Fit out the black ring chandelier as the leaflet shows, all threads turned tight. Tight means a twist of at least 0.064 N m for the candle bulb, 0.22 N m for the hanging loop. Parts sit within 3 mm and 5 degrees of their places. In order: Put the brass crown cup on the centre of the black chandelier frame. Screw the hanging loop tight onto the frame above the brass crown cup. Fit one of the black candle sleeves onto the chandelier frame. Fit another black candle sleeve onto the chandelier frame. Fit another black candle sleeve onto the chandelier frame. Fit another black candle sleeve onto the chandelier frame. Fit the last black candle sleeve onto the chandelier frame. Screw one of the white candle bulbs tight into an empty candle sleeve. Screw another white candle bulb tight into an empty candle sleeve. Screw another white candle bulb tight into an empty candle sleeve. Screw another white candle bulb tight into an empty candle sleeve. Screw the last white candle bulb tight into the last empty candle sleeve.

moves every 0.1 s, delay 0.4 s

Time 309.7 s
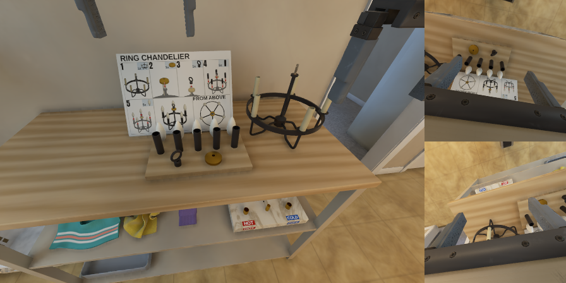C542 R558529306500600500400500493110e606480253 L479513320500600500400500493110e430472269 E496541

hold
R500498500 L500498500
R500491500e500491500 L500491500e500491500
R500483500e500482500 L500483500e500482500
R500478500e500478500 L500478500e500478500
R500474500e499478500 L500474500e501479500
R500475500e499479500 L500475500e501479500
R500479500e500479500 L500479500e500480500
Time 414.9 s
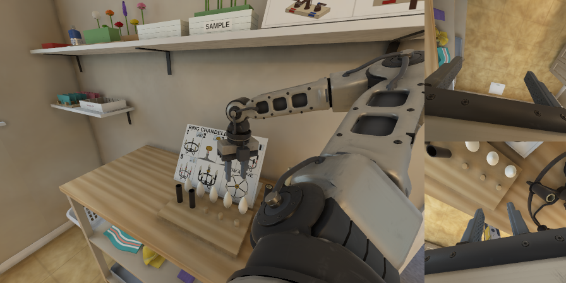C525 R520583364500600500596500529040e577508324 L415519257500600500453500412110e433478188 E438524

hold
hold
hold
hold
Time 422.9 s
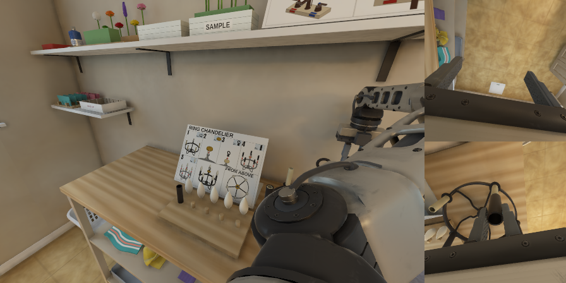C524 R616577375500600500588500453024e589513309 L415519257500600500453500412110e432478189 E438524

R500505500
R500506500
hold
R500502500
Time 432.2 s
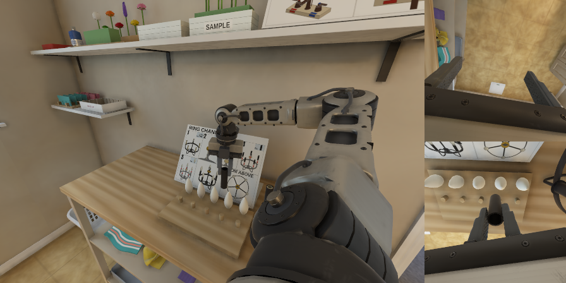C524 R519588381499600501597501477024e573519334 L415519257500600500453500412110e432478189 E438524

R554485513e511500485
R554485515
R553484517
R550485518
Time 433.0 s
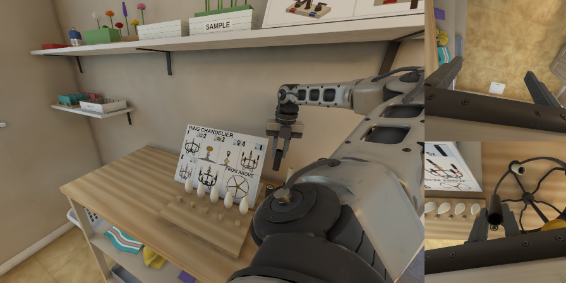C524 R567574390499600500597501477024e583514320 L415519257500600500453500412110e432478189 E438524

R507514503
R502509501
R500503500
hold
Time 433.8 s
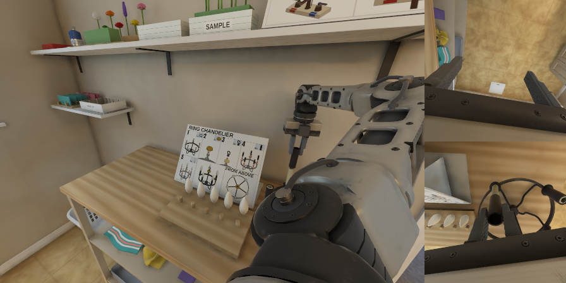C524 R580577395499600500597501477024e582517323 L415519257500600500453500412110e432478189 E438524

R499506501
R500506501500500499500
R500505501
R499505500
R499505500
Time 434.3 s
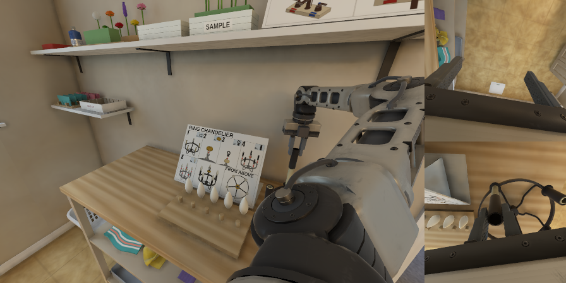C524 R580578395500600500597500477024e582517323 L415519257500600500453500412110e432478189 E438524

R500503500
hold
hold
R500501500
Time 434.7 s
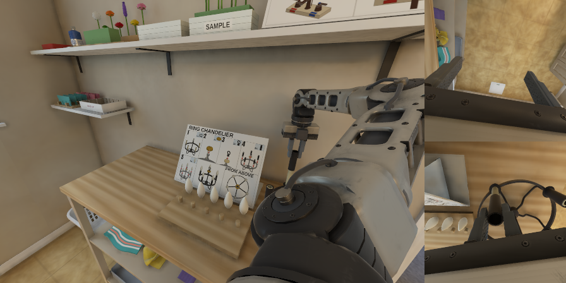C524 R580581395501600500597499477024e582518324 L415519257500600500453500412110e432478189 E438524

R500510500
R500519500
R500524500e502510502
R500525499e503512502
R500525500e501510503
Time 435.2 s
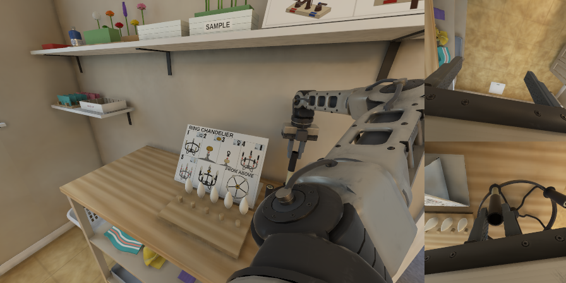C524 R580583396501600500597499477024e582518324 L415519257500600500453500412110e432478189 E438524

R500523499e499506504
R500517499
R500510499
R500505499
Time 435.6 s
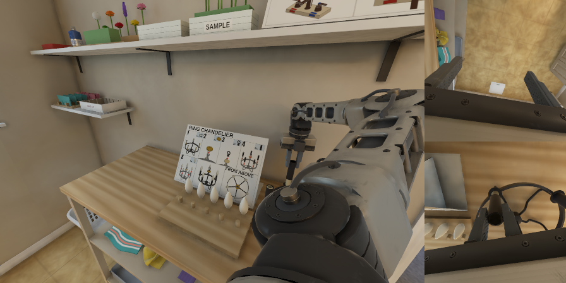C524 R580594395501600500597499477024e583523325 L415519257500600500453500412110e432478189 E438524

hold
hold
hold
R500500500500500500500
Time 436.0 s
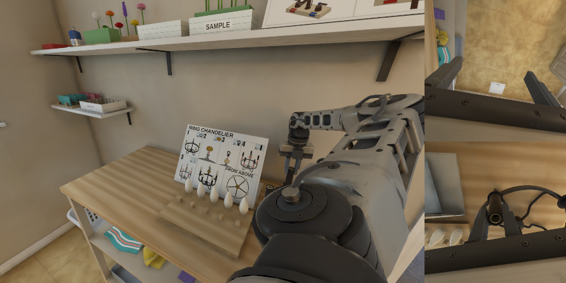C524 R580599395501600501597499477024e582524326 L415519257500600500453500412110e432478189 E438524

hold
hold
hold
R500500500500500500516
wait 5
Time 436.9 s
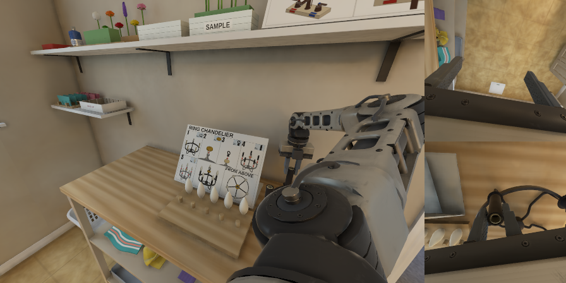C524 R580599395501600501597499477040e582524326 L415519257500600500453500412110e432478189 E438524

R500491500499492500500
R500482499499483500500
R500474499500476501500
R499469500500471501500
R494474500499472500500
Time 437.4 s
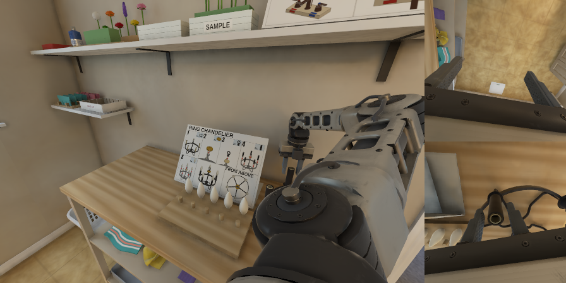C524 R580598395501600500598499482040e582524326 L415519257500600500453500412110e432478188 E438524

R485484501499475500503
R473496501500478501500
R463506501500481501500e497505506
R453512502500480500500e494508511
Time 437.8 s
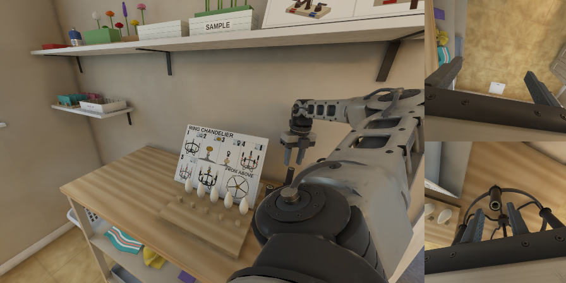C524 R579586395500600500598500522040e583521324 L415519257500600500453500412110e432478189 E438524

R446515502500478500500e490508515
R443516502500477500500e487509517
R443516501500477500504e484512520
R443516501500477501500
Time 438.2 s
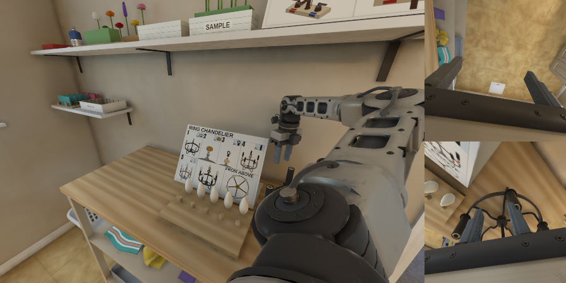C524 R563587396500600499585500553043e581522327 L415519257500600500453500412110e432478189 E438524

R444516502500477501500
R444516502500477500500
R443515501500476500500
R443515501500476501500
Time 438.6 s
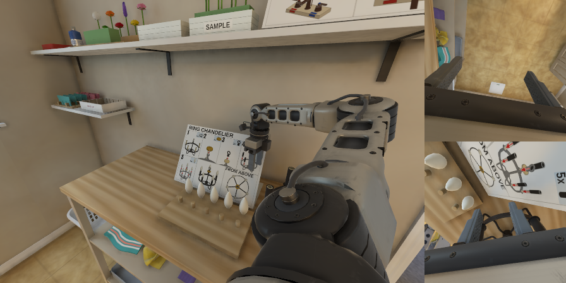C524 R537594396500600499561501579047e574527336 L415519257500600500453500412110e432478189 E438524

R444516502500477501500
R448515502500479500500
R454512501501481500500
R466509501501486500500
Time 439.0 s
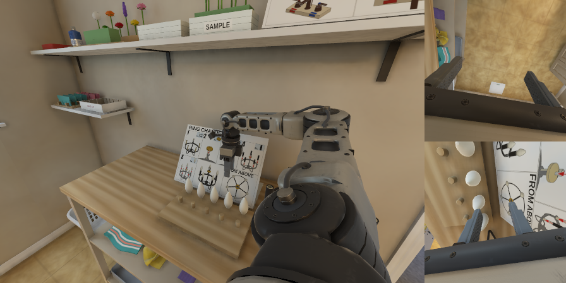C524 R512601397500600499528501596047e561536346 L415519257500600500453500412110e432478189 E438524

R477506501500491501500
R489503500500496501500
hold
hold
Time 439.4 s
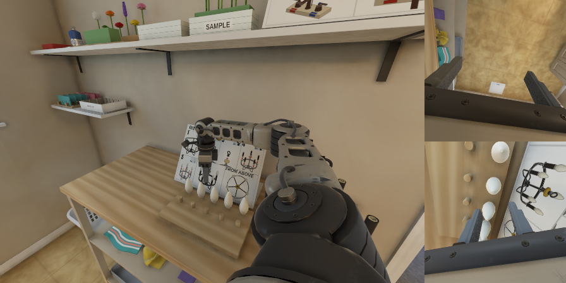C524 R492607398500600499500501600047e547546351 L415519257500600500453500412110e432478189 E438524

R501500500500500500500
R500502500
R500510501
R501519502501500499500
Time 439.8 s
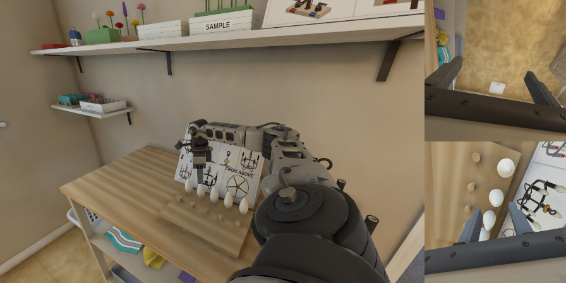C524 R489607398499600499497501600047e545547352 L415519257500600500453500412110e432478189 E438524

R501525502
R500527501
R500528500
R500526500
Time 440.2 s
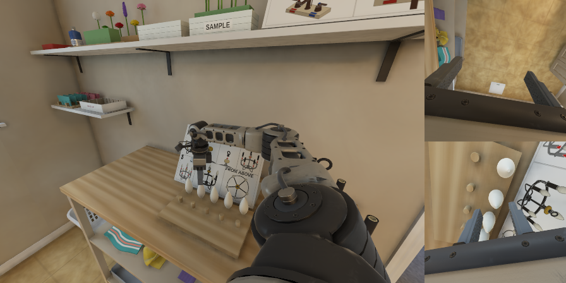C524 R490612398500600500496500600047e544548352 L415519257500600500453500412110e432478189 E438524

R500520500
R500513500
R500506500
hold
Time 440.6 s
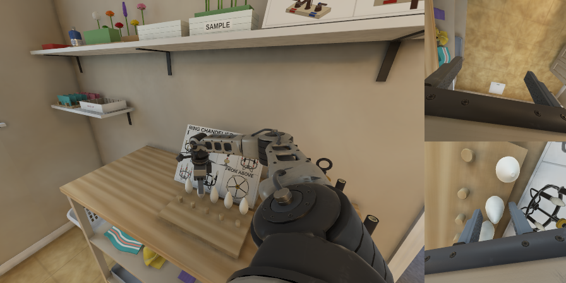C524 R489624398500600500496500600047e542552352 L415519257500600500453500412110e432478189 E438524

R500500500
R500500500500500500484
hold
hold
